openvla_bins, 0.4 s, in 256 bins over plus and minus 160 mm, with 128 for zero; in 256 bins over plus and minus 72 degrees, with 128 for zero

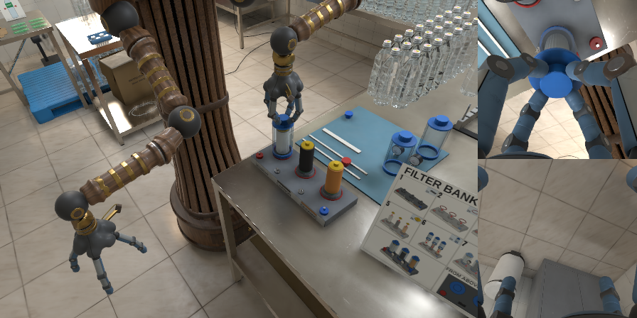R -427 330 1056, 8 72 69, 26 65 -71, 195, tips 0 -110 179, 109 0 179, 0 109 179, -109 0 179. L 159 -154 1157, 9 72 69, -62 58 -53, 38, tips 0 28 178, 29 1 179, 1 -29 179, -28 0 179. Base. Camera 924, -8 -72 -69

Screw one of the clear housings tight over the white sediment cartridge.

128 128 128 128 128 128 255 128 128 128 128 128 128 128 128 128 128 128 128 128 128 128 125 102 103 59 128 133 129 134 129 129 128 123 129 122 128 129 128 128 128
